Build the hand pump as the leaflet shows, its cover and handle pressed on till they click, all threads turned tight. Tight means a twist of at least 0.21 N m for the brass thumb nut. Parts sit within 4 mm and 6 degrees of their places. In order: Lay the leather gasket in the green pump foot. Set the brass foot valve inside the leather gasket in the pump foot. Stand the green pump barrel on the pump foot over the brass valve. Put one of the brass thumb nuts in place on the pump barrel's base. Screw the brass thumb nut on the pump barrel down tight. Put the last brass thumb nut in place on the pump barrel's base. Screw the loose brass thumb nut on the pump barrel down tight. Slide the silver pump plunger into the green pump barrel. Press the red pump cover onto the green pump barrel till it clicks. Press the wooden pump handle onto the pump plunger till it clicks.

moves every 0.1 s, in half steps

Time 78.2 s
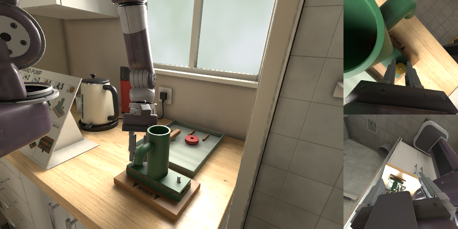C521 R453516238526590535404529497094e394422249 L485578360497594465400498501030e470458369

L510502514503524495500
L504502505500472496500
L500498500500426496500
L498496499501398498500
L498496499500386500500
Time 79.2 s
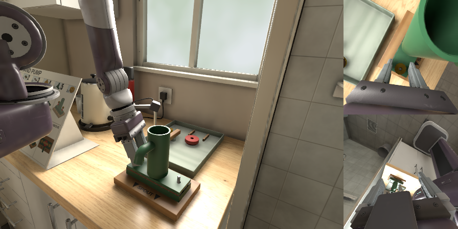C521 R453516238526590535404529497094e394422249 L487579362534594493481500402043e454458355

L501498503500436500479
Re500502500 L499498502500472500500e519492500
L500498500501520498500
L498500499500564500500
L500500500502598501500
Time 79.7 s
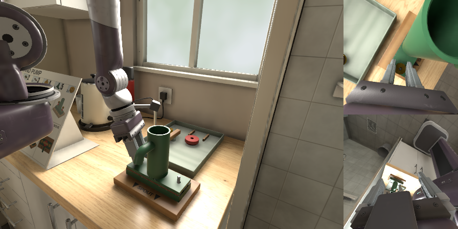C521 R454516238526590535404529497094e394422249 L487579361532594489469499405028e458456359

L499500502501614498500e530506557
Re503498499 L502502504501618498492e526510541
L503502507502618497500e523516520
L504502509503618495500
L505502510504602493500
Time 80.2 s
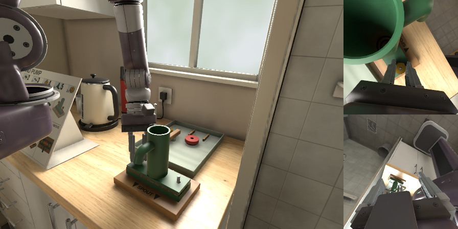C521 R454516238526590535404529497094e394423249 L485578360503594465401497484027e468458369

L508502510504578493516
L511502512502534494500
L506502506500482496500
L500500500502434497500
L499496497501402498500
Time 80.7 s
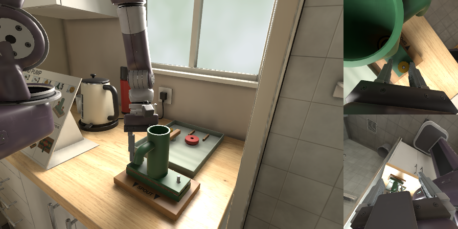C521 R454516239526590535404529496094e394422249 L487579362508594467403500475043e469458369

L500496500501386498500
L500496500501382498500
L500498500499394497500
L500498500498412499500
L502498501500422500500e475500458
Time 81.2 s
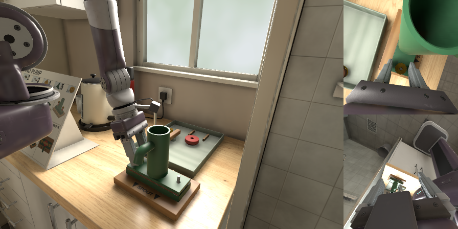C521 R453516238526590535404529497094e394422249 L487579362532594488466500406043e455458358

L502498501500430500500
L500498500500436500500
L500498500500462500479e515492495
L500498500500510500500
L500500500500556500500
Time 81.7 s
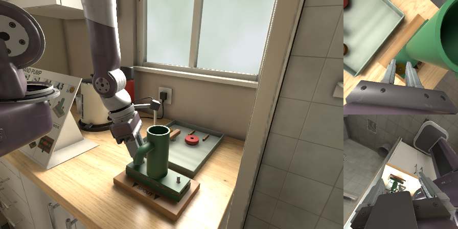C521 R454516238526590535404529496094e394422249 L487579362533594498495500400028e457456355

L500500500501592498500
Re500502500 L499500502501612498492e531504560
L501502506501618498500e529510544
L502502508502618497500e524516522
L504502512503618495500
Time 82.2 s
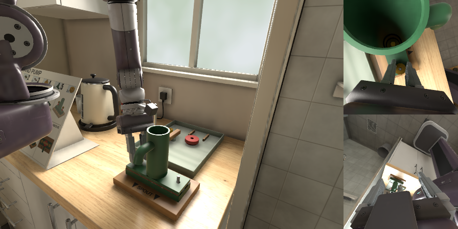C521 R453516238526590535404529497094e394422249 L486578360512594467409497460027e465457368

L506502513503608495500e535512505
L509502513503584495500
L511502512504544493516
L514502511504492493500
L514502511503444495500
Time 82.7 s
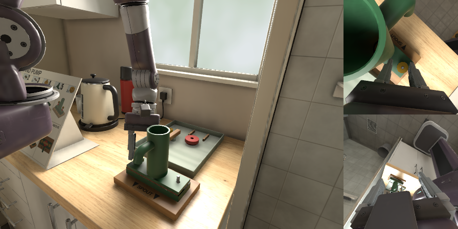C521 R454516238526590535404529497094e394423249 L487579362501594466400499496043e471459369

L503500502499406497500
L500498500502388497500
L500496500501382498500
L500496500500390500500
L502496501501408498500
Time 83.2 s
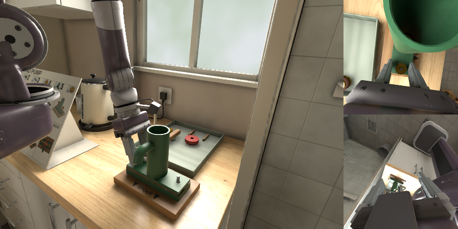C521 R453516238526590535404529497094e394423249 L487579362527594480443500418043e458458362

L502498501501422498500e470500455
L502498501498428499500
L500498500498434499500
L500498500500454500479e513494491
L499500502500500500500
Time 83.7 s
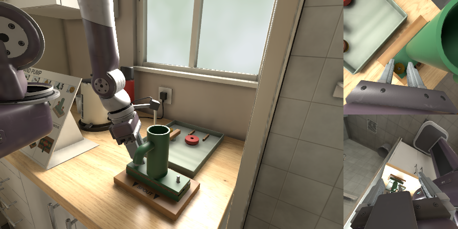C521 R454516238526590535404529496094e394422249 L487579362534594500501500400036e455457354

L500500500501548498500
L500500500501586498500
Re500502500 L502500501503608499500e534502562
L502502504503616499492e531508548
L503502507501618498500e525514528
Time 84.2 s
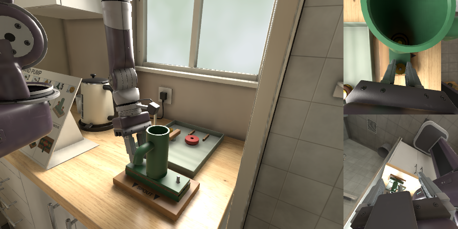C521 R453516238526590535404529497094e394422249 L486578360520594472423498436027e464456367

L505502510502620497500e526518512
Re499504502 L506502513503612495500e532514506
L508502514504590493500
L511502512503562492500
L513502513502532494500
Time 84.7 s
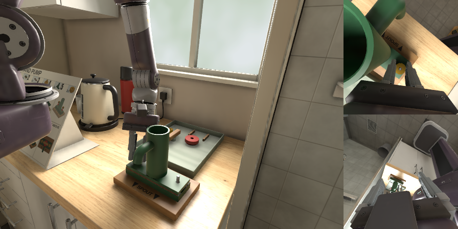C521 R453516238526590535404529497094e394422249 L485578360494593465401498512027e472459368

hold
hold
L516504515505480496516
L516504515505458496500
L513502513503436495500
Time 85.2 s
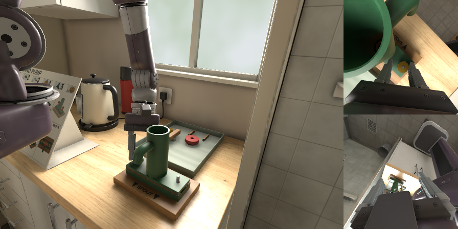C521 R454516238526590535404529497094e394422249 L487579362502594466400499493044e471459369

L502498508502420497500
L500496507501412498500
L501496506501412498500
L502498504500428500500
L502498501500452500478
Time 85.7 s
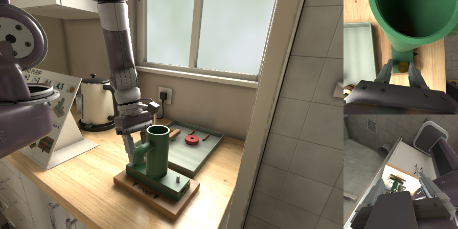C521 R453516238526590535404529497094e394422249 L487579363524594477431500428043e460458365

L502498501500498500500
L504498505501542498500
L506498506500582500500e531504522
L506498506501602498500
L507498507502592497492
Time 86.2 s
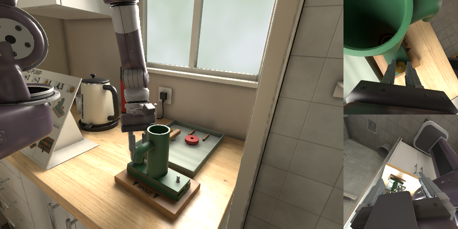C521 R454516238526590535404529497094e394423249 L486579362506594466403498477027e465458368

L507498507502570497500
L507500507502538497500
L508498505500514496500
hold
hold
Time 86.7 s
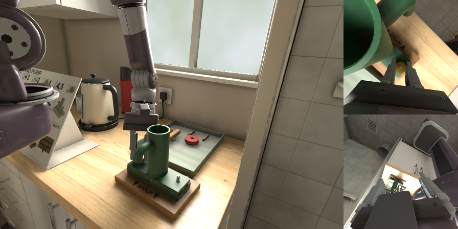C521 R453516238526590535404529497094e394423249 L485579362499594465400499500027e469459369

L510500506502480497516
L510498506502456497500
L505498503501430498500
L499498502499414497500
L497498501499422497500
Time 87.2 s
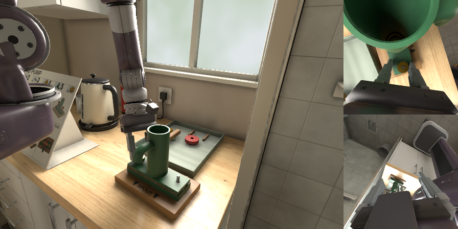C521 R454516238526590535404529497094e394423249 L487579364518594471415500447043e463458367

L498498499500446500479
L498498499500494500500
L500498500500542500500
L507498504501582498500
L507500504501604498500
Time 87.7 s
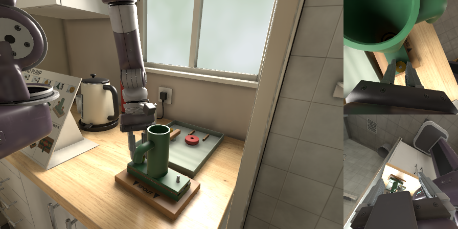C521 R453516238526590535404529497094e394423249 L486579363509594467404499472028e465458368

L506500506501592498492
L508500505502568497500
L508500505502538494500
hold
hold
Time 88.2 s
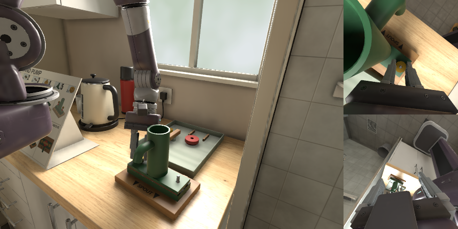C521 R453516238526590535404529497094e394423249 L485579363494594465401499513027e471459369

L510500506502502497500
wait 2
L510500506502476497516
L511500505502448497500
L510500504501418498500
L502498501501394498500
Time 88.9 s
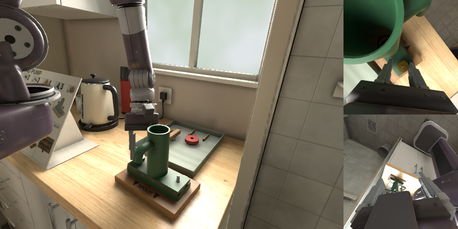C521 R454516238526590535404529497094e394423249 L487579363507594467403499477043e467459369

L498496499501384498500
L498496499501386498500
L500498500499402497500
L501498498498418499500e469500456
L503498499500426500500e485496464
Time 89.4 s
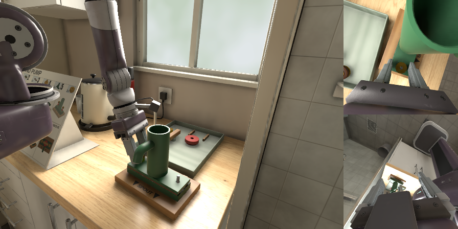C521 R453516238526590535404529497094e394423249 L487579363532594488464500407043e455458358

L502498501500432500500
L499498502500440500479e505494482
Re504496498 L499498502500480500500e521492508
L500500500501528498500
L500500500501572498500
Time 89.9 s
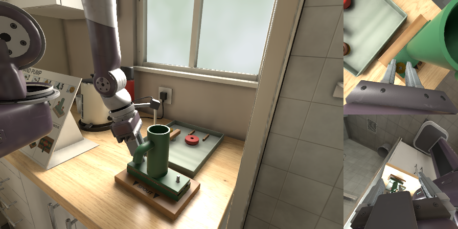C521 R454516238526590535404529496094e394422249 L487579363534594497491500400027e457456357

L500500500500602500500
L502502501501616498492e531508555
L502502504502618497500e523514531
L503502507502618497500e524516515
L504502509503618495500
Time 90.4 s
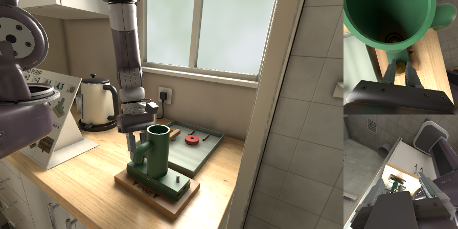C521 R453516238526590535404529497094e394422249 L486578362513594468410497457027e466457369

L507502512503600495500
L509502513503572495500
L511502512502542494500
hold
hold
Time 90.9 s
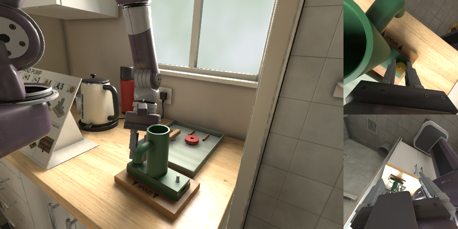C521 R453516238526590535404529497094e394422249 L485578362493593465401498514027e472459370

L513502513503500495500
L513502513505498496516
L513502513505484496500
L509502508502466497500
L501500506501442498500
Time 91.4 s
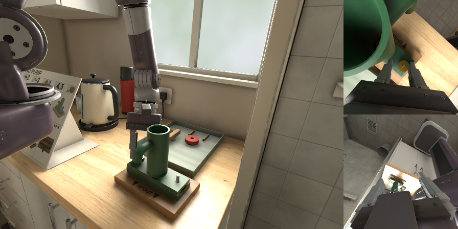C521 R454516238526590535404529497094e394423249 L487579363499594466400499501044e471459370

L498498503501422498500
L499496502501412498500
Re498500499 L500496500501412498500e452498472
L502498501500426500500
L502498501500446500479
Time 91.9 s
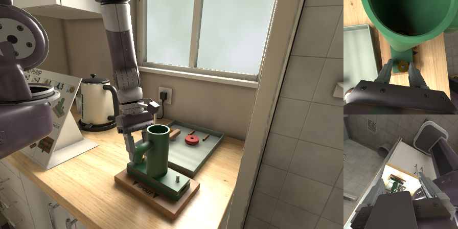C521 R453516238526590535404529497094e394423249 L487579364523594475426500433043e461458366

L500498500500488500500
L501500498500534500500
L507498507501574498500
L507498507501602498500e540504523
L507498507501598498500
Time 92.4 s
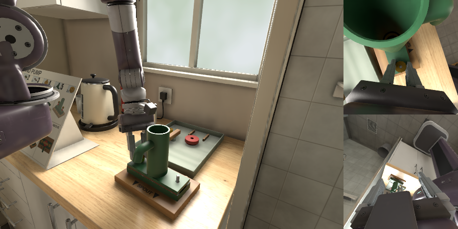C521 R453516238526590535404529497094e394422249 L486579363510594467406498465029e465458369

L509500508502574497490
L509500508502544494500
hold
hold
hold
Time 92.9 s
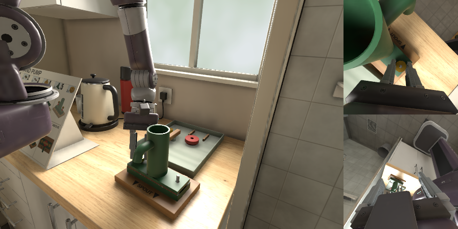C521 R453516238526590535404529497094e394422249 L485579363499594465400499500029e470459370

L510500506502480497515
L510500506502456497500
L508500505504430498500
L500498500501414498500
L497496498500422500500
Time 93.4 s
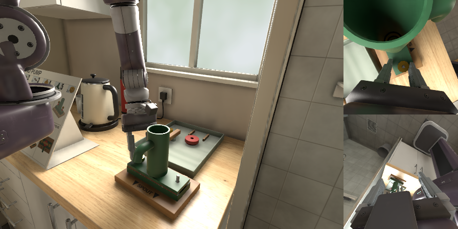C521 R454516238526590535404528497094e394422249 L487579364516594470411500454044e464458368

L497496498500446500478
L498498499501494498500
L500500500501542498500
L507498504500582500500
L505500503500604500500
